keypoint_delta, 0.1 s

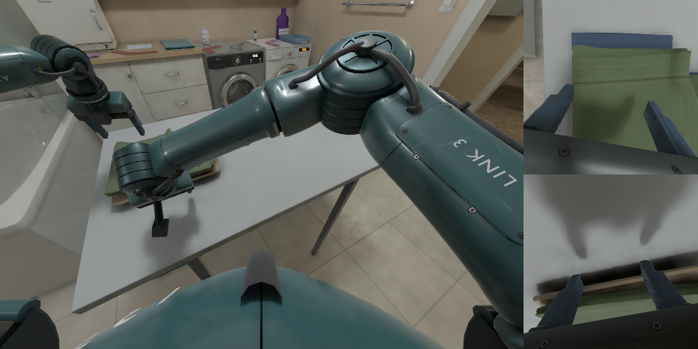R -228 351 279, -27 85 46, -87 -1 -49, 70. L -410 275 453, -15 94 30, 96 7 27, 85. Base. Head 0 45. Camera 1196, 0 71 71, 100 0 0

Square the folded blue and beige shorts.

R499503501 L498503527495497508498499499 B500500500 E500500
